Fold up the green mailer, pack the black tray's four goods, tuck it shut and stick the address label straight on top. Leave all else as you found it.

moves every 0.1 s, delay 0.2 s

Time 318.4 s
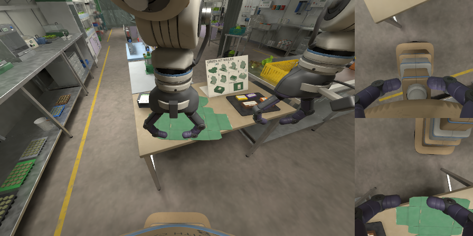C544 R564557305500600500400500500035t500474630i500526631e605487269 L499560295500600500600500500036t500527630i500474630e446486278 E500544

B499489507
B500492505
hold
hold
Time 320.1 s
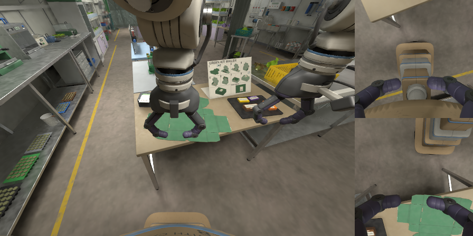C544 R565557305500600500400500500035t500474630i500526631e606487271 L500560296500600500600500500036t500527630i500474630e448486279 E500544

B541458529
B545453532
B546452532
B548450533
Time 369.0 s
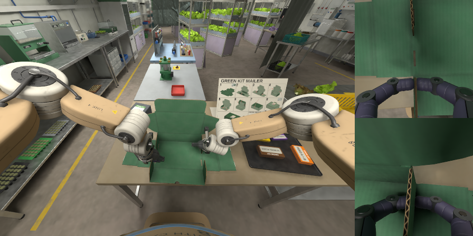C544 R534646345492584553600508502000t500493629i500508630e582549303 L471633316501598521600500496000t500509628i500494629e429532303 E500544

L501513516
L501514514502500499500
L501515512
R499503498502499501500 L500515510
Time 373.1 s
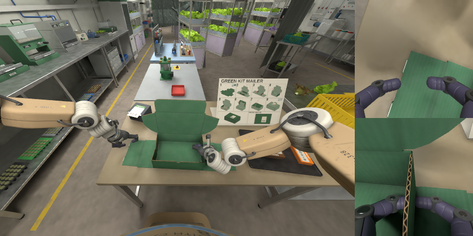C544 R534646345490566575599509506000t500493629i500508630e586558300 L435639342510595531593479532035t500526630i500474630e394539293 E500544

L502506499
L504501498
L512500498
L513499498
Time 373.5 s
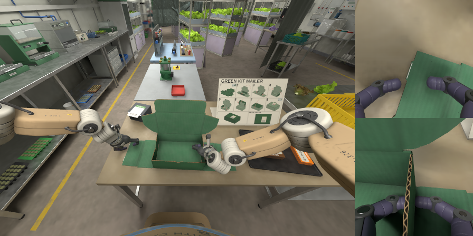C544 R534646345490566575599509506000t500493629i500508630e586558300 L434647342510594531593480532035t500526630i500475630e394545292 E500544

L509499498i500499502
L506496498
L505491498i500503501
L505485498500499500500
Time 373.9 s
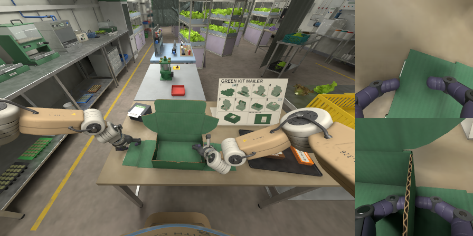C544 R534646345490566575599509506000t500493629i500508630e586558300 L437646342509594532593480532038t500526630i500472630e396545294 E500544

L507478498499499501500i500506499
L511477498499499503500i500507498
L516477499498498507500i500509498
L520479499498496512500i500510497
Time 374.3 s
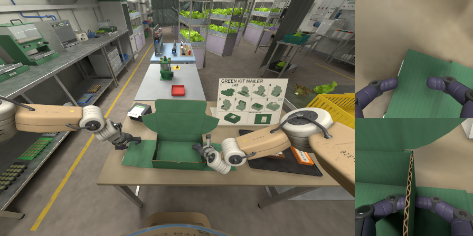C544 R534646345490566575599509506000t500493629i500508630e586558300 L438642342509595531593481533040t500526630i500469633e396542294 E500544

L522482499499495516500i500512496
L523486498501495517500i500513495
L524489498501495516500i500515495e561496513
L524492498502494515500i500515495e565499509
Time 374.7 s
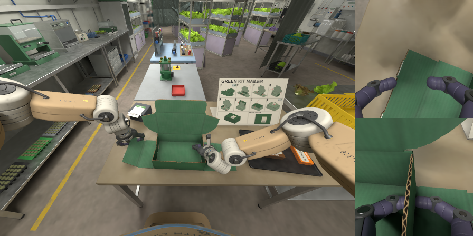C544 R535646345490566575599509506000t500493629i500508630e587558300 L442634342493595529593496537042t500526630i500467633e409537300 E500544

L524496498503494515500i500515495
L520498499504495512500i500514496
L513500499i500513498
L498501500501500498500
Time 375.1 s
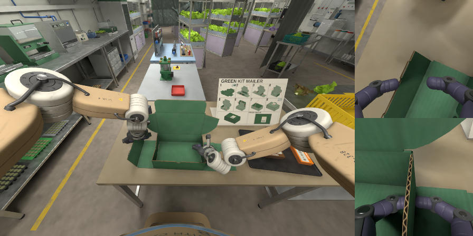C544 R534646345490566575599509506000t500493629i500508630e586558300 L449630342469590530589516543037t500526630i500473629e432536303 E500544

L483499500498504490500i500498503
L474498499497506484500i500492504
L471500499497506481500i500490504
L471501499498506480500i500493502
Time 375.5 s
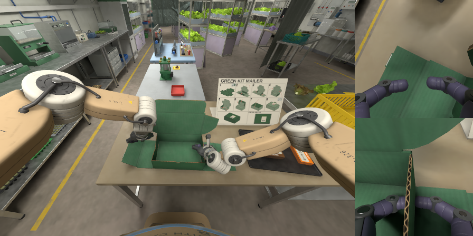C544 R534646345490566575599509506000t500493629i500508630e585558300 L449630342469590531589515544025t500526630i500484627e432536303 E500544

L474499499499505481500
L478497497498502482500
L485496495495496485500
L490497492492491488500
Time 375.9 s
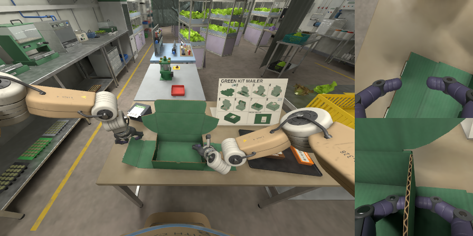C544 R534646345490566575599509506000t500493629i500508630e586558300 L439631342496596529593493536034t500526630i500475631e403534297 E500544

L492498491490490489500
L492498491490489488500
L491498491491489488500
L491498491491489489500
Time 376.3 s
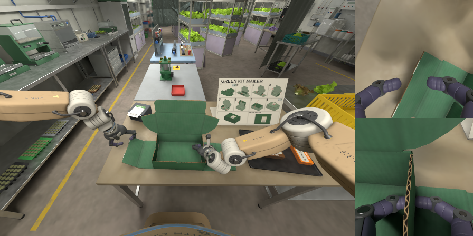C544 R534646345490566575599509506000t500493629i500508630e586558300 L434631339512597521586479546035t500526630i500474631e392535291 E500544

L492499492491489490500
L493501492490489491500
L494502493489489492500
L495502495489488492500
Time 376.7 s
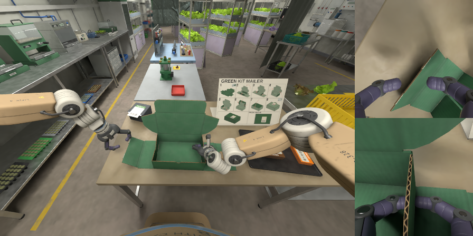C544 R534646345490566575599509506000t500493629i500508630e586558300 L431630336525596511574473562035t500526630i500474631e386537287 E500544

L495502496489488493500
L496503496489488494500
L496503496488487495500
L496503496489487495500
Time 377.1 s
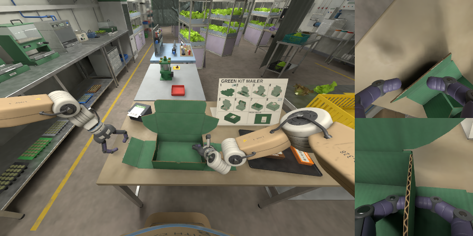C544 R534646345490566575599509506000t500493629i500508630e586558300 L428632334535594502560476577035t500526630i500474631e385540286 E500544

L496503496489487494500
L497503496491490495500
hold
hold
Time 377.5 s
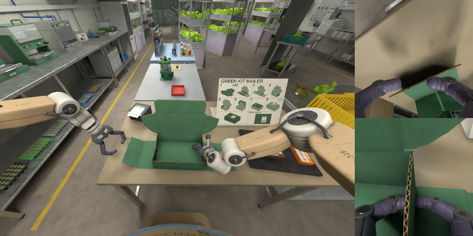C544 R534646345490566575599509506000t500493629i500508630e586558300 L426633332543590494543485589035t500526630i500474631e386543287 E500544

hold
hold
L501508495495496499500
L502517492491491498500
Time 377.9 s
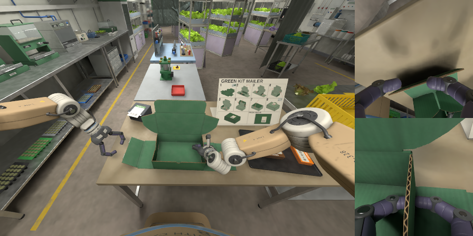C544 R534646345490566575599509506000t500493629i500508630e586558300 L426634332545589492539488591035t500526630i500474631e387544288 E500544

L507524492491490498500
L512523494494493498500
L519518495
L525511497
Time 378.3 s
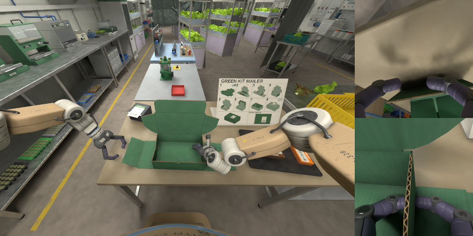C544 R534646345490566575599509506000t500493629i500508630e586558300 L428641329549586488529497596035t500526630i500474631e389549289 E500544

L529505498
L528501498
L529497497
L527494496
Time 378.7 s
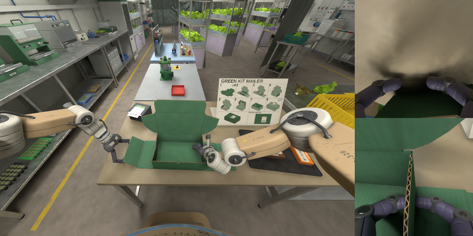C544 R534646345490566575599509506000t500493629i500508630e586558300 L437646329550586487527498596035t500526630i500474631e393554290 E500544

L521490497505504499500
L515487500509509497500t500501500
L511485501512513496500
L511484501514514496500t500501500
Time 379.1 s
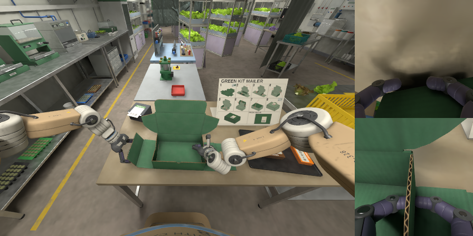C544 R534646345490566575599509506000t500493629i500508630e586558300 L446644328550586489530494595035t500526630i500474631e394554291 E500544

L512483501514515496500
L514484501514516497500
L516484501515516498500
L518485501515515499500t500501501
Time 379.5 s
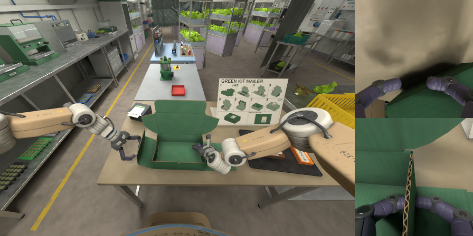C544 R534646345490566575599509506000t500493629i500508630e587558300 L450638330553584496546475585035t500526629i500474631e390551289 E500544

L519486501515514500500
L521486502515514501500
L522488502515514503500
L523490503515514504500
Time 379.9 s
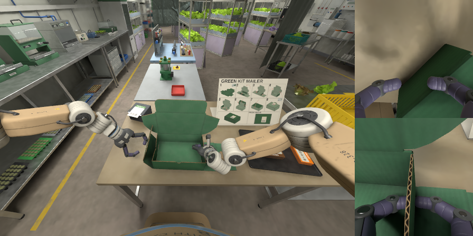C544 R534646345490566575599509506000t500493629i500508630e586558300 L457632331554584503561458568036t500527630i500474631e389548288 E500544

R499505498 L524492503515513505500
L523495502514513505500
L523497503515513506500
L522499503515512506500t500500501
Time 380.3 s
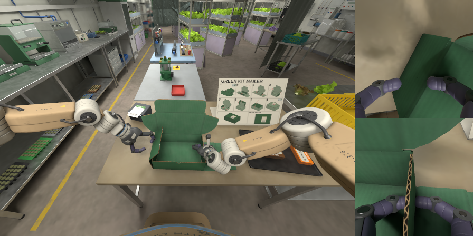C544 R534646345490566575599509506000t500493629i500508630e586558300 L466629333551586511574450545035t500526630i500474631e392546291 E500544

L518501503515512506500
L513504503514512507500t500504504
L510507504515511509500t500505504
L509508505515509511500t500505504
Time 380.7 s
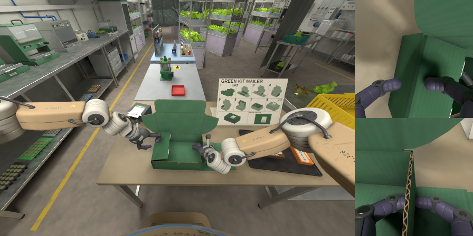C544 R534646345490566575599509506000t500493629i500508630e586558300 L473629335546586520584450520032t500523627i500474631e397545295 E500544

L507509505514507512500t500504503
L505509505514506514500
L503510504514505515500
L502510503513503515500t500500501
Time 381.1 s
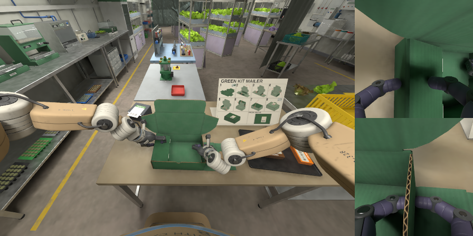C544 R534646345490566575599509506000t500493629i500508630e586558300 L476631337537587532592461500037t500529631i500474631e403545297 E500544

L500512503512500516500t500499501
L499514503512497517500t500498500
L498515502512495517500
L498513501511494516500t500497499
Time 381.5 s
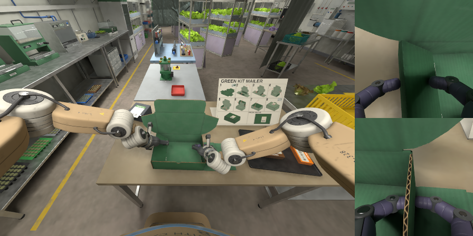C544 R534646345490566575599509506000t500493629i500508630e586558300 L476636339520586547598482492039t500530632i500474631e413545301 E500544

L498508500507495510500t500497499
Lt500497499
L498499499500499501500t500497499
hold
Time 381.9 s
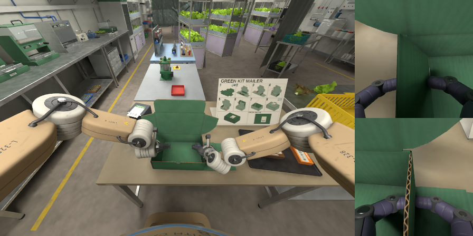C544 R534646345490566575599509506000t500493629i500508630e585558300 L475640340502582558600500497037t500527631i500474631e428550303 E500544

Lt500497498
hold
Lt500499499i500505500
L499500500t500501500
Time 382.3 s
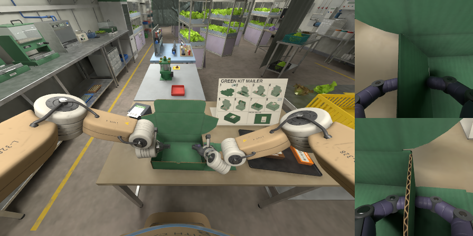C544 R534646345490566575599509506000t500493629i500508630e586558300 L475640340501582557600500497035t500526630i500474631e429550302 E500544

L497501500i500505500
L496502499i500505500
L496502499i500505500
L497502499i500505500
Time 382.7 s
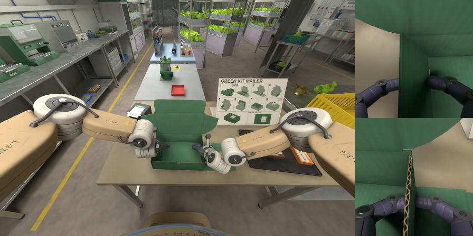C544 R534646345490566575599509506000t500493629i500508630e586558300 L474641340501582557600500497032t500527630i500479631e429550302 E500544

L497502500i500505500
L496502500i500505500
L496503500t500495499i500503498
L496505499500499502500t500489496i500509494
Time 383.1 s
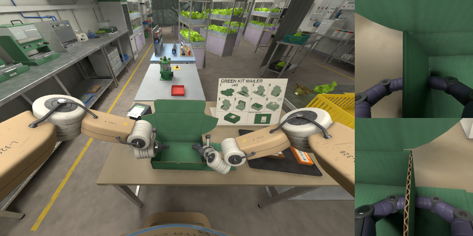C544 R534646345490566575599509506000t500493629i500508630e586558300 L473641340502582557600500497028t500529630i500484631e428551302 E500544

L497507499500498503500t500484494i500515490
L497507499500498503500t500485494i500515491
L498508498t500486495i500515493
L499508498i500515494
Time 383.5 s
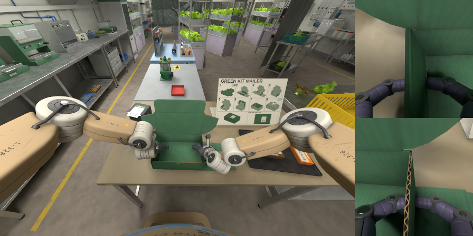C544 R534646345490566575599509506000t500493629i500508630e586558300 L472643341499582557600502499018t500523628i500489627e429552302 E500544

L499509498t500489496
L499510498t500490496i500516493
L500511498501501500500i500515493
L500511498
